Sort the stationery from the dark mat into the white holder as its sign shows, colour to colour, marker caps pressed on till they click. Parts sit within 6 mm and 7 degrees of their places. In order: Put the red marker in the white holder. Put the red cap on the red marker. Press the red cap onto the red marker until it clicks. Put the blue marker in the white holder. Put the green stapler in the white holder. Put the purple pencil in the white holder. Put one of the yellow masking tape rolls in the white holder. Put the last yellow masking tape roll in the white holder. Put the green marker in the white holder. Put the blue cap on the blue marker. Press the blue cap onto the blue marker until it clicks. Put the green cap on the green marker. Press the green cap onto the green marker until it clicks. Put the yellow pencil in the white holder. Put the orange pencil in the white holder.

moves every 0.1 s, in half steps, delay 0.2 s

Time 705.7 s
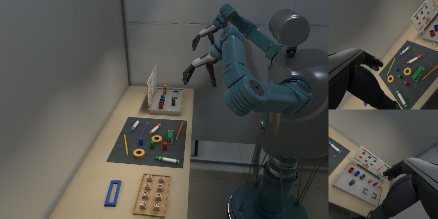C530 R553597584500600500405500532096t515488623i521606624m504606625e622579625 L535603482500600500595500468096t515512623i521394624m504394625e556580406

hold
R500506500e490516501 L499506501e491516505
R497522500e474548501 L497522500e477546513
R494542503e466572504 L496540501499500499500e469568517
R494554503500500497500e461584505 L496552501e466580519
R499554501e462586502 L499554501e465582521
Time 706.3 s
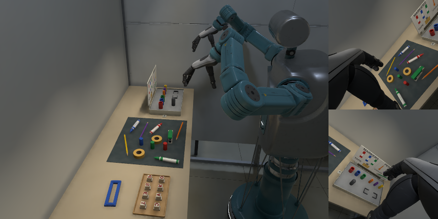C530 R552602584500600500405500532096t515488623i521606624m504606625e618588625 L535607482500600500595500468096t515512623i521394624m504394625e553588408

R500544500e467572503 L500544500e472568517
R501540499e470566503 L501540499e475562517
R503536497e467564500 L503538500e474562518
R501528499500500500500e472552499 L503530500500500500500e473554521
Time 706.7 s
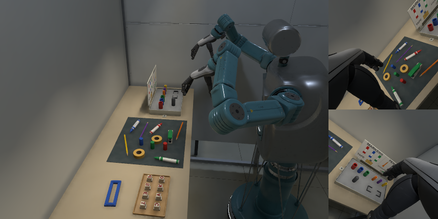C530 R552612584501600500405501532096t515488623i521606624m504606625e611604626 L534618482500600500595499468096t515512623i521394624m504394625e546604411

R504512499e483526499 Le482532516
R504500499501500501500 L504500499
hold
L500500500500500500500
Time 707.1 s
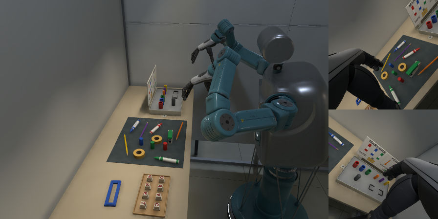C530 R553615584500600500405500532096t515488623i521606624m504606625e607611626 L535621482500600500595500468096t515512623i521394624m504394625e542611414

hold
hold
L479526524500502500500t500496501i500505501m500505500e499500501
L458550549500506500500t500490501i500510501m500511500e500494500
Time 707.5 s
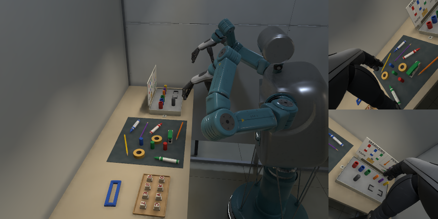C530 R553615584500600500405500532096t515488623i521606624m504606625e607611626 L535621482500600500595500468096t515512623i521394624m504394625e543611414

L443562562500508500500t500490501i500512501m500512500e495498507
L440562565501508501500t500488500i500512500m500512500e489506523
R501500499 L441566566501508501500t500488500i500511500m500512500
L440568568501508501500t500488500i500511500m500512500
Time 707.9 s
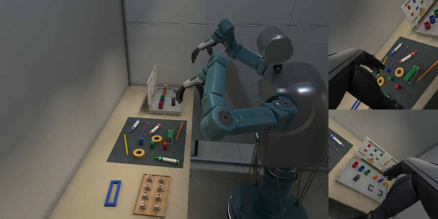C530 R553615584500600501405500532096t515488623i521606624m504606625e607611626 L524632494501600499593499464078t515500624i521408626m504407625e541611417

L440570568501508501500t500487500i500511500m500512500
L440570568501508501500t500489500i500511500m500512500
L440570568501510501500t500490500i500510500m500510500
L441570566501510501500t500492500i500506500m500505500
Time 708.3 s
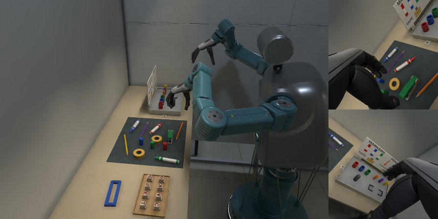C530 R553615584500600501405500532096t515488623i521606624m504606625e607611626 L511647508500600499591499459048t515485624i521422626m504422625e537618427

L443570565501508501500t500498500i500503500m500503500
L443572565501508501500t500501500m500501500
L441574563501508501500t500495499i500505499m500503499
L443574562501508501500t500498500i500501500m500501500
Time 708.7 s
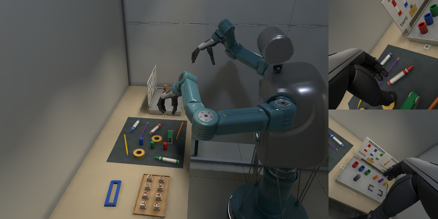C530 R553615584500600501405500532096t515488623i521606624m504606625e607611626 L498663523501600499588499452037t515480624i521428626m504428625e534626439

L452574554501508501500t500495499i500503499m500502499
L464568543501506501500t500501500i500498500m500499500
L479542524
L492516510501502501500
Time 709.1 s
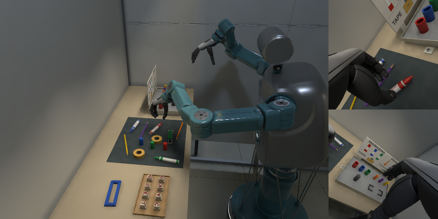C530 R553615584500600501405500532096t515488623i521606624m504606625e607611626 L489676532501600499586499448031t515476624i521431625m504430625e534633451

hold
L500500500
hold
L499510499
L499530499
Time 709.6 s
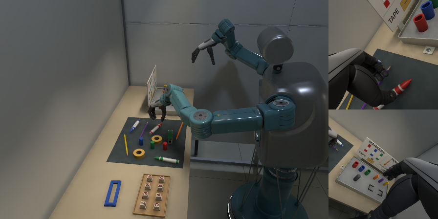C530 R553615584500600500405500532096t515488623i521606624m504606625e607611626 L488678533500600500585500447034t515478624i521429625m504429625e535634452

L497544500500498500500
L499544501
L499538499
L501530499
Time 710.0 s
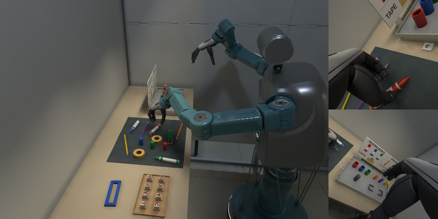C530 R553615584500600500405500532096t515488623i521606624m504606625e607611626 L487685533500600500585500448034t515478624i521429625m504429625e535638452

L500520500
hold
hold
hold
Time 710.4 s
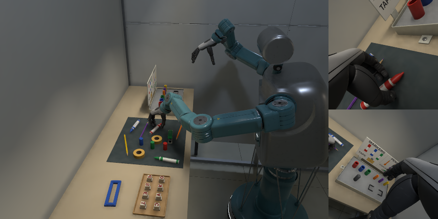C530 R553615584500600500405500532096t515488623i521606624m504606625e607611626 L487690533500600500586500448034t515478624i521429625m504429625e536640452

Lt500496500i500504500m500504500
hold
Lt500496500i500504500m500504500
Lt500497500i500504500m500504500
Lt500497500i500504500m500504500
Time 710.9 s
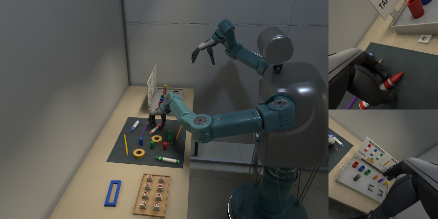C530 R553615584500600500405500532096t515488623i521606624m504606625e607611626 L487690533500600500586500448027t515475624i521432625m504432625e536640452

Lt500497500i500504500m500504500
Lt500497500i500504500m500504500
Lt500497500i500504500m500504500
Lt500497500i500504500m500504500
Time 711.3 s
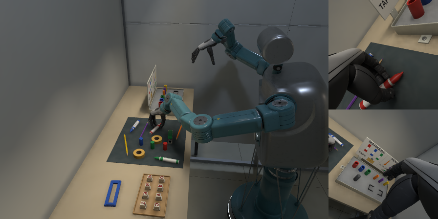C530 R553615584500600500405500532096t515488623i521606624m504606625e607611626 L487690533500600500586500448020t516471624i521437625m504437625e536640452

Lt499499500i500505500m500504500
Lt500498500i500501500m499500500
Lt500491498i500505498m500501499
Lt501484495i500508496m500503498
